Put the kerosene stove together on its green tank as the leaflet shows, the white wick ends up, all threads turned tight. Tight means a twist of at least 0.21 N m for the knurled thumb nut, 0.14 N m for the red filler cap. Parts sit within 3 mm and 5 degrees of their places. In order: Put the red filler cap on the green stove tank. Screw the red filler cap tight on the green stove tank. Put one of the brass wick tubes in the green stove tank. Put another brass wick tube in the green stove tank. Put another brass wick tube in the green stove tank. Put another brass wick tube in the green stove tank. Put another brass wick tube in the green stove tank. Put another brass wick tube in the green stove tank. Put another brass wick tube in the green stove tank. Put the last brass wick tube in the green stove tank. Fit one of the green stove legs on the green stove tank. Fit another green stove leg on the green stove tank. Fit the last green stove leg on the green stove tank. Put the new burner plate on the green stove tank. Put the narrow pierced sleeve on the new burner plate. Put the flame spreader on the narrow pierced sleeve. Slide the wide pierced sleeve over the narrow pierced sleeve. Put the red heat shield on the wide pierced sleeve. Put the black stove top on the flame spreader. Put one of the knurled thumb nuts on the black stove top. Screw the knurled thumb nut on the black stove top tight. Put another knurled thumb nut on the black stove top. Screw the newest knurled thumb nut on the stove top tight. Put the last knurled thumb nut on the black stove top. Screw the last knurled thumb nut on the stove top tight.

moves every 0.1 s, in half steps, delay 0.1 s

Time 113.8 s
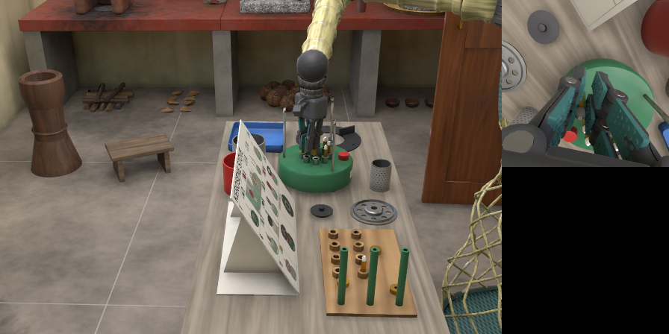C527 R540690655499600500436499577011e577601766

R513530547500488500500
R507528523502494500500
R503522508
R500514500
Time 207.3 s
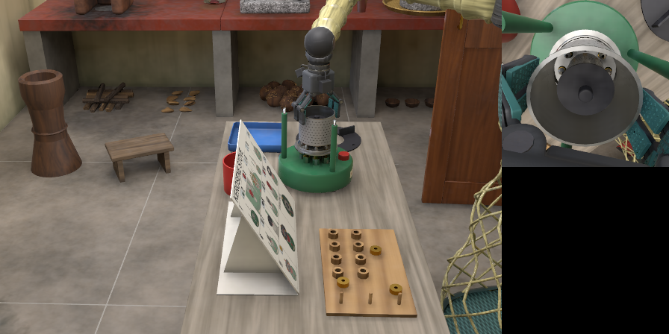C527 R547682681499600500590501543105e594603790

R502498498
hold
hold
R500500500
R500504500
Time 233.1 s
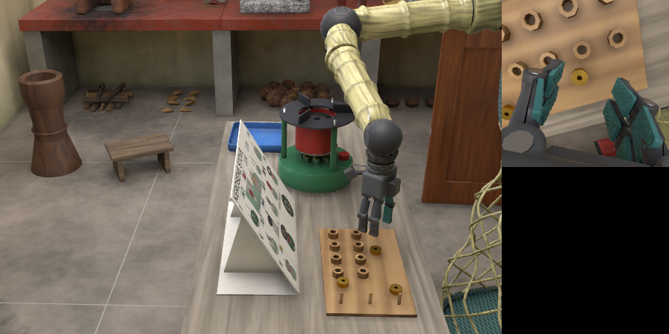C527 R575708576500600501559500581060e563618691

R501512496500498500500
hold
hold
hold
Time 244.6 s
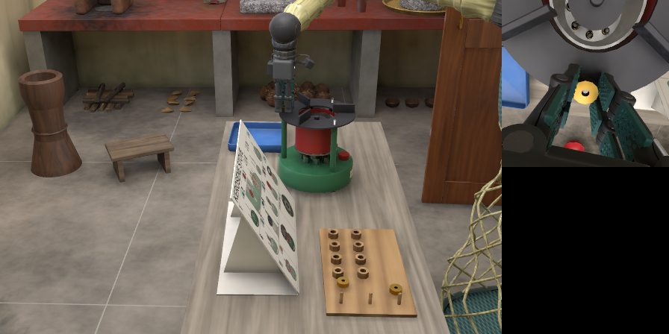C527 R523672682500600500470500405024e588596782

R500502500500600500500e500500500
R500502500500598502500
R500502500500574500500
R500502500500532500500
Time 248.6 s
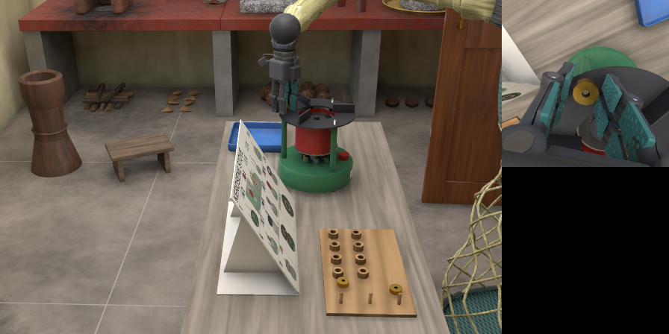C527 R523672682500600500562500578036e588598782

R502500498500398500500
R500498498500396500500e500508502
R500500498500398500500
R500500500500398500500
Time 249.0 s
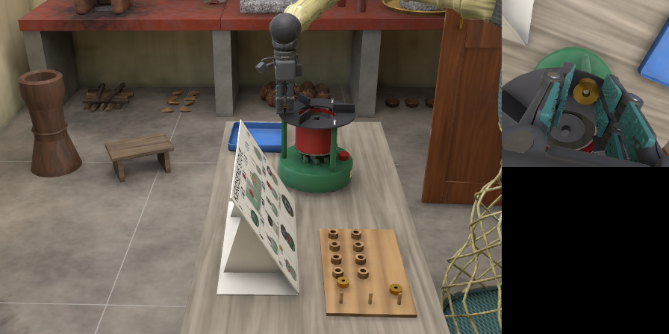C527 R523672682500600500489500599036e588599782

R500500500502398500500
R500500500500414500500
R502500498500454500500
Re500510502
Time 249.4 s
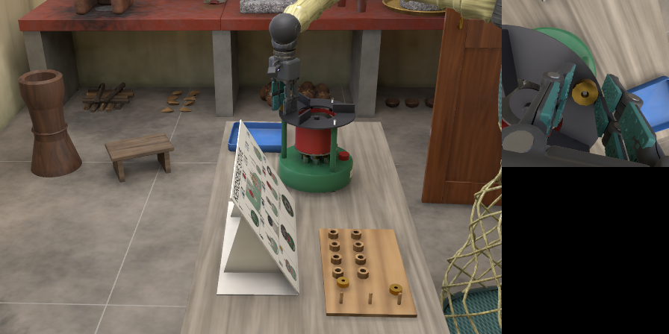C527 R523672682500600500429500571036e588599782

hold
R500500500500500500500
hold
hold
R502500500500500500464
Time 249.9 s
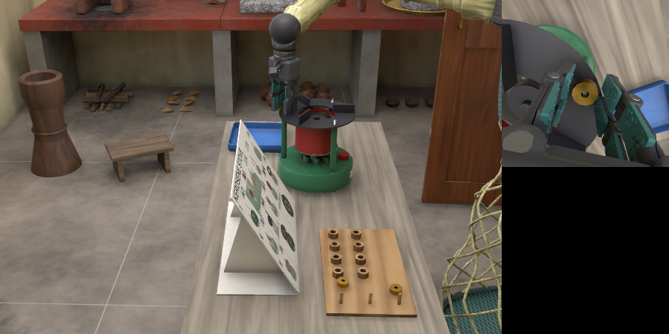C527 R523672682500600500428500570036e588600782

hold
hold
R500498498
R500498498500516500500
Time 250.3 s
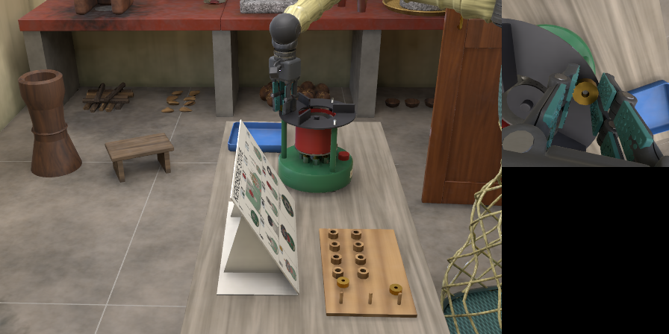C527 R523672682500600500428500569026e588600782

R500498498500556500500
R500498498500590500500
R500498498500602502500
R500498498500602502500e500502500
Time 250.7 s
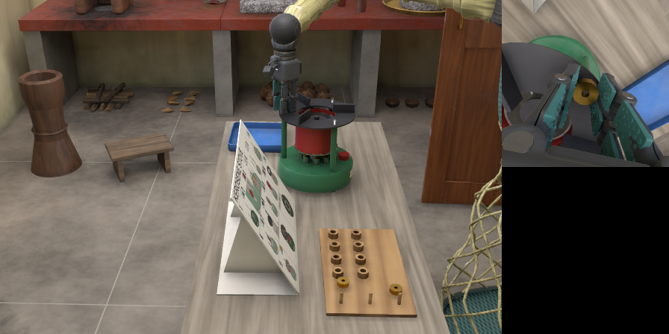C527 R523672682500600500459500591025e588599782

R500498498500602500500
R500498498500602500500
R500498498500604500500
R500498498500604500500e500500500
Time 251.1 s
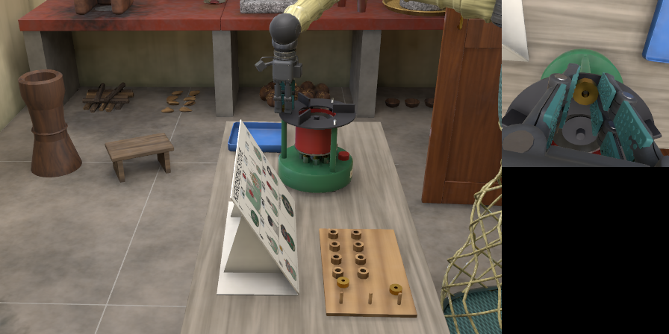C527 R523673682500600500535500594025e588599782

R500498498500602500500
R500498498500602500500
R500498498500602500500e500500500
R499498496500602500500
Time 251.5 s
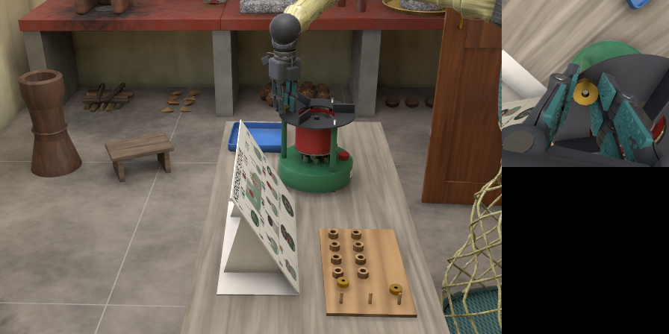C527 R523673682500600500591500542025e588598782

R499498496500602500500
R499498496500602500500
R500498498500600500500e500502500
R500498498500600500500
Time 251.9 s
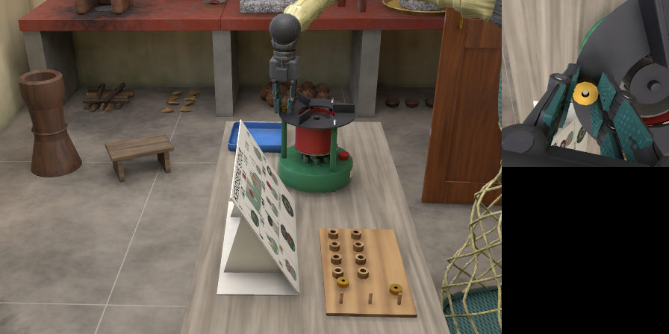C527 R523673682500600500594500465025e588597782

R500498498500602500500
R499498496500604500500
R499498496502602500500e497498496
R499498496500602500500
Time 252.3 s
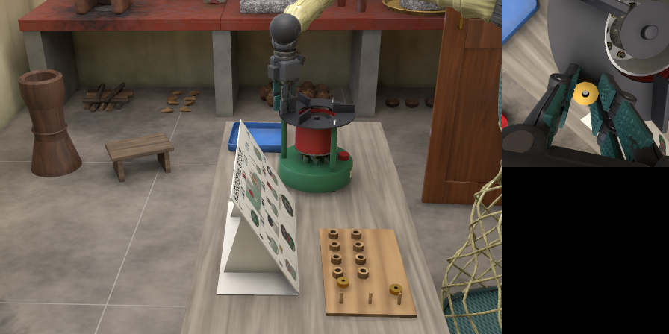C527 R523673682500600500543500410025e588596782

R499498496500602502500
R499498496500602502500e500498500
R499498496500600500500
R499498496500602500500
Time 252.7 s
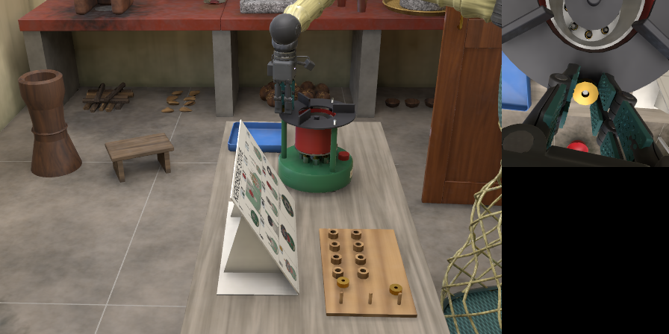C527 R523673682500600500466500406025e588596781

R499498496500602502500e500500500
R499498496500596502500
R499498496500562500500
R499498496500524500500
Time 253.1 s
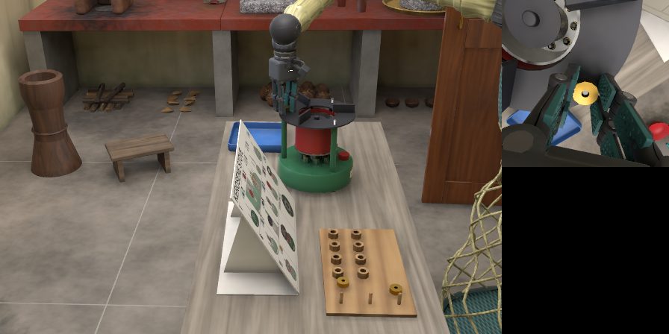C527 R523673682500600500411500455025e588596781

hold
hold
R500500498500500500500
hold
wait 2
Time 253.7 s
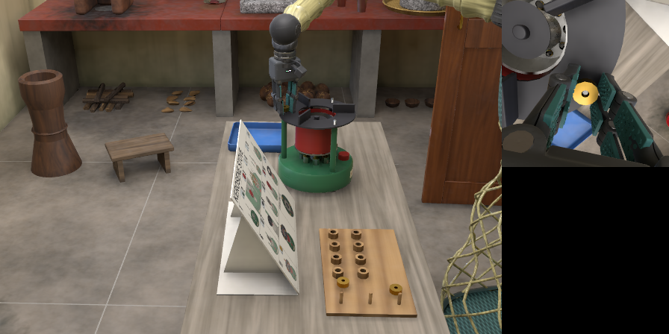C527 R523673682500600500406500466025e588595781

R500500498500500500500
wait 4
R500500498500500500510
hold
hold
hold
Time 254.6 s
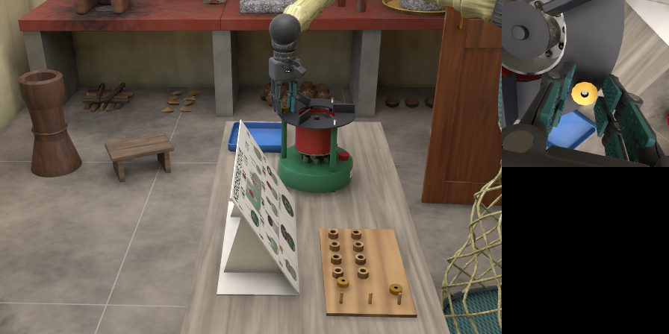C527 R523673682500600500406500466035e588595781

R502498500500476500500
R500498498500442500500
R499498496500420500500
R499498496500408500500e500508502
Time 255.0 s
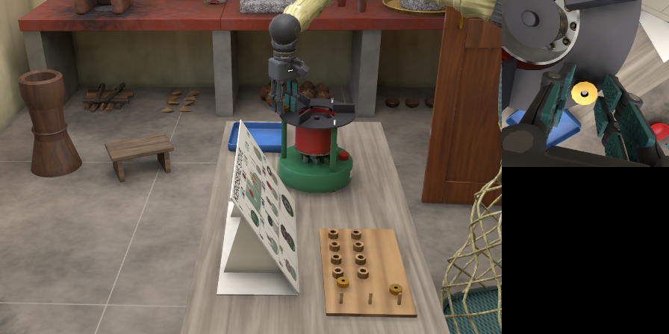C527 R523673682500600500419500441035e588595781

R502498498500400500500
R502500500500400500500
R500500500500398500500
R500500500500398500500e500508502
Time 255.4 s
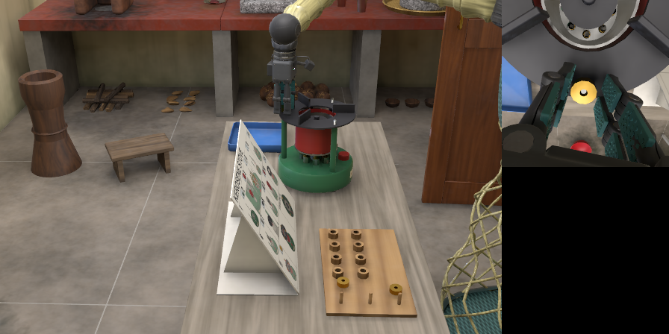C527 R523673681500600500481500402035e587596781

R502500500500396500500
R502500500500398500500
R500500498500398500500
R500498498500398500500e500504500
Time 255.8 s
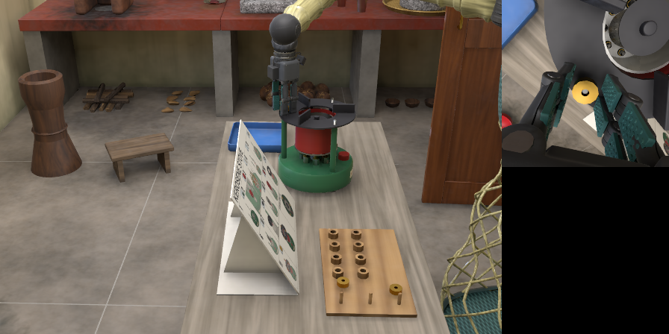C527 R523673682500600500557500418035e588597781

R502498498500398500500
R502500500500398500500
R500500500500398500500e500508502
R500500500502398500500
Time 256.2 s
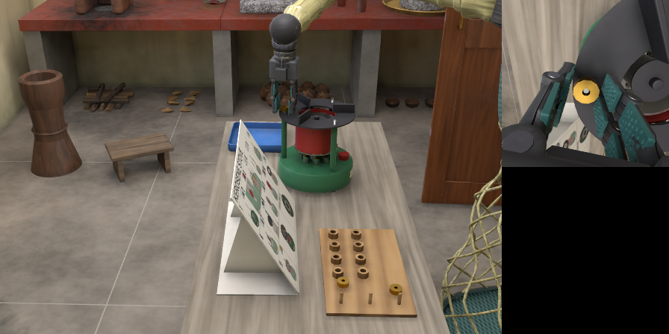C527 R523673681499600500598501481035e588597781

R502500500502398500500
R502498498500398500500
R500498498500398500500e500506500
R500498500500398500500
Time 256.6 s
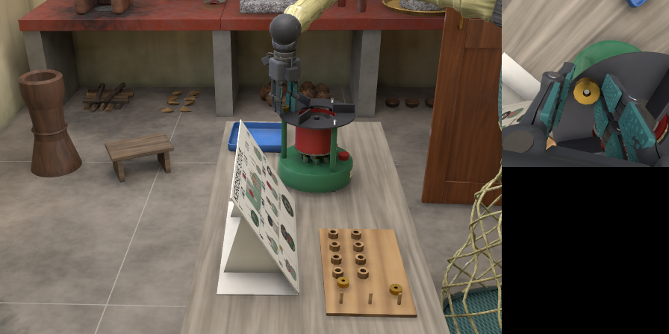C527 R523673681499600500583500556035e588597782

R500500500500398498500
R500498498500398500500e500506502
R502500498500398500500
R502500500500398500500
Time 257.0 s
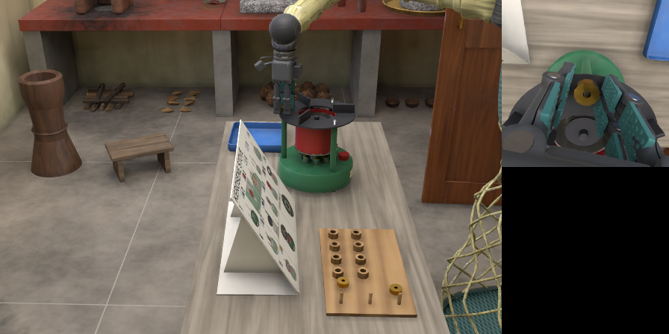C527 R523672681499600500520500598035e588599782

R500500500500398500500
R500500498500398500500e500504500
R502500498502400500500
R502500500502428500500
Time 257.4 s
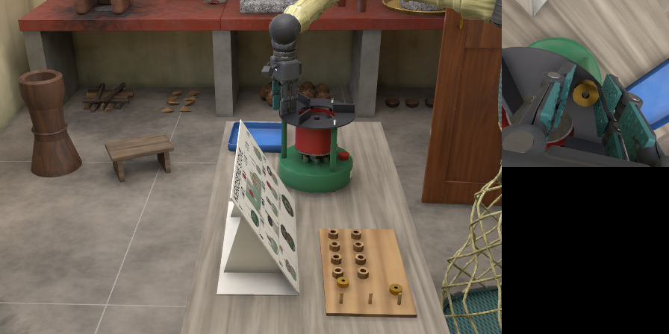C527 R523673681500600500445500583035e588599782

R500498498500470500500
hold
hold
R502500500500502500465
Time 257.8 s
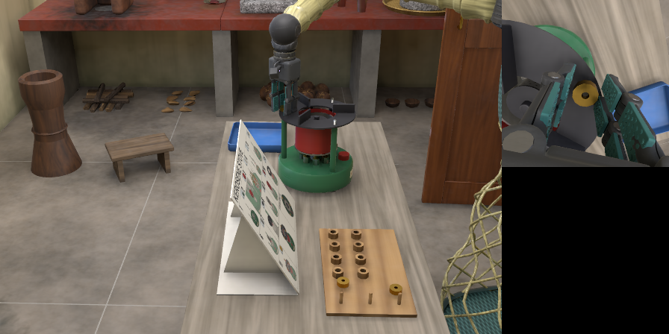C527 R523673681500600500427500569035e587599782

hold
hold
hold
hold
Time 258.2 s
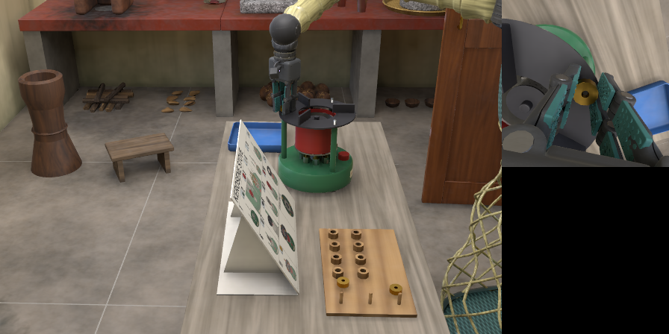C527 R523673682500600500428500569024e588599782

R500498498500530500500e500508502
R500498498500574500500
R500498498500598500500
R500498498500602500500
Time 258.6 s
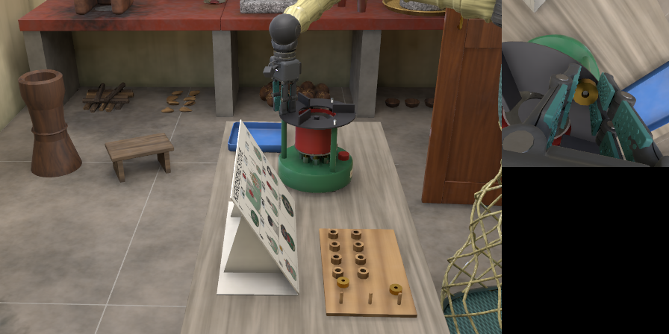C527 R523673682500600500457500590024e588600782

R499498496500600502500e500502500
R499498496500604502500
R500498498500604500500
R499498496500602500500
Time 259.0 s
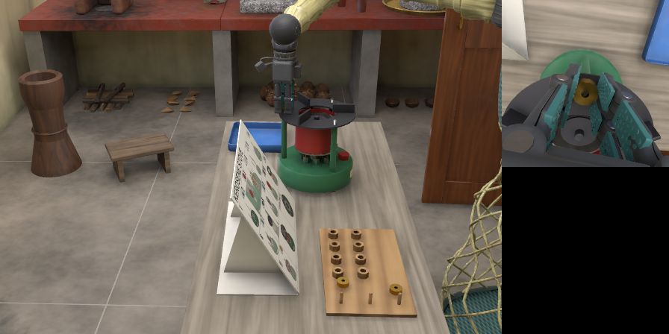C527 R523673682500600500533500594023e588599782

R499498496500602502500e500500500
R499498496500604500500
R499498496500602500500
R499498496500602502500
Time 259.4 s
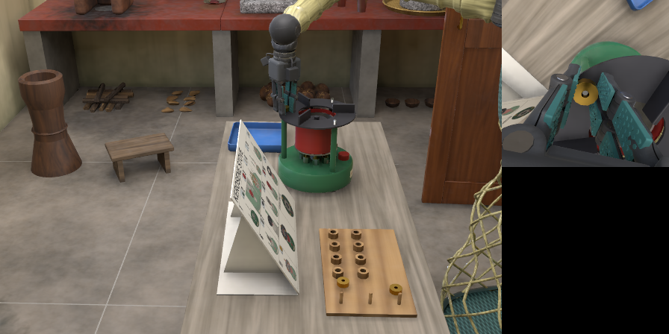C527 R523673682500600500590500544023e588598782

R499498496500602502500e500500500
R499498496500604500500
R499498496500604502500
R499498496500604502500
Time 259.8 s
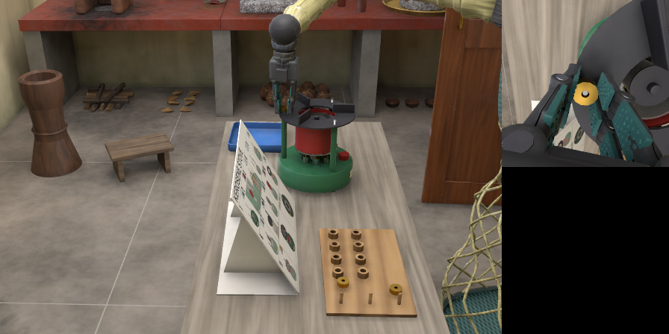C527 R523673682500600501595500468023e588598781

R499498496500602502500e500500500
R499498496500602502500
R499498496500602502500
R499498496500602502500e500498500
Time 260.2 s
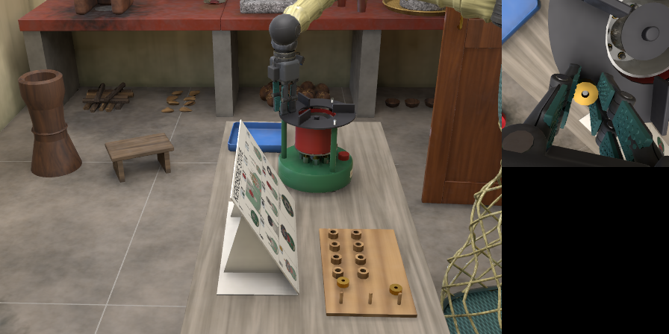C527 R523673682500600500545500411023e588597781

R499498496500604502500
R500498498500604502500
R500498498500602502500e500500500
R500498498500604502500
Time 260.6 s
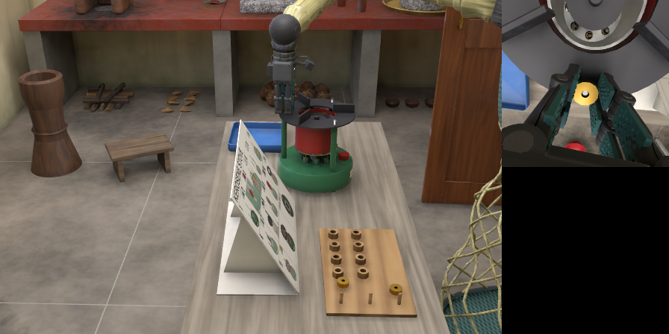C527 R523673682500600500469500405023e588596781

R500498498500604502500
R500498498500602502500
R500498498500586502500e500502500
R500498498500546500500
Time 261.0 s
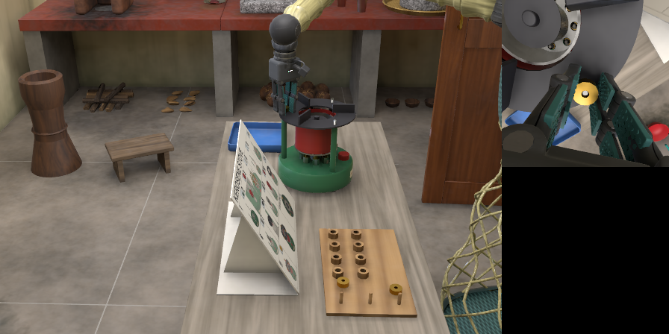C527 R523673682500600500408500460023e588595781

hold
hold
R500498498500500500512
hold
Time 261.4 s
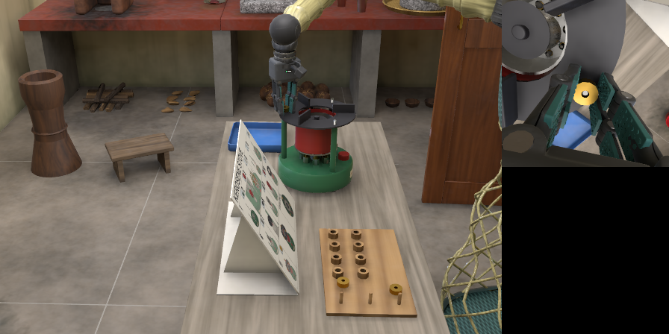C527 R523673682500600500406500465024e588596781

hold
hold
R500500500500496500500
R500500498500464500500
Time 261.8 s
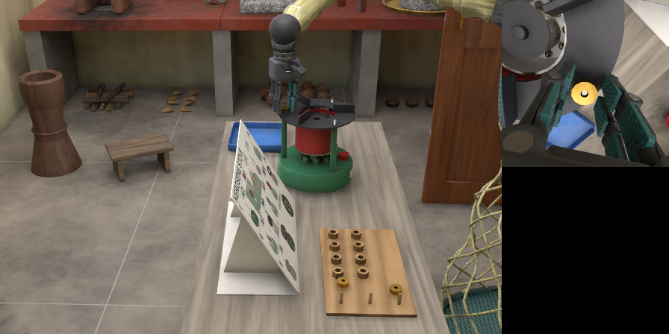C527 R523673682500600500406500465036e588596781

R502500498500424500500
R502500500500402500500
R500498500500398500500e500502500
R500498498500398500500
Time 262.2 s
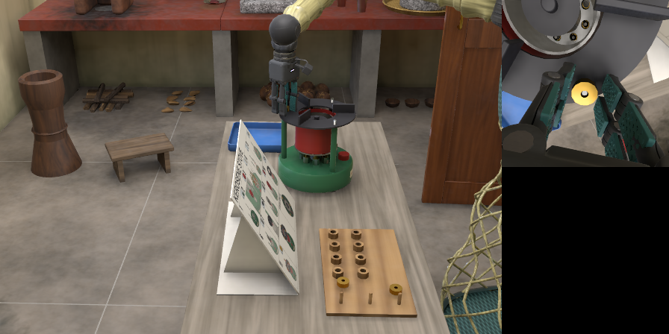C527 R523673682500600500441500419036e588595781

R502500498500398500500e500510502
R502500500500398500500
R500500500500398500500
R500498500500398500500
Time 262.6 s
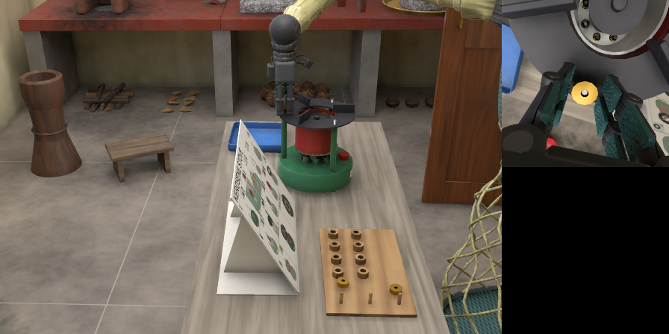C527 R523673682500600500514500401036e588597781

R502498498500398500500e500508502
R502500498500398500500
R500500500500398500500
R500498500500398500500
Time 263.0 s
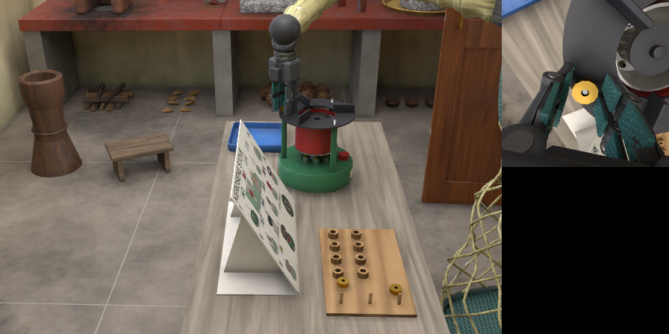C527 R523673681500600500580500440036e588598781

R502498498500398500500e500504500
R502500498500398500500
R500500500500398500500
R500498500500398500500e500502500
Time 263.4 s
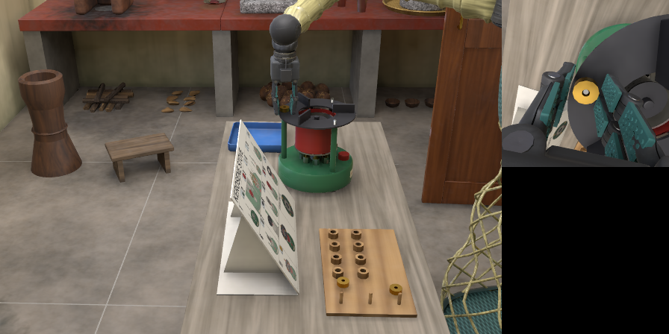C527 R523673681500600500599500513036e588598782

R502500500500398500500
R502500500500398500500
R500498498502396500500e500506502
R500498498502398500500
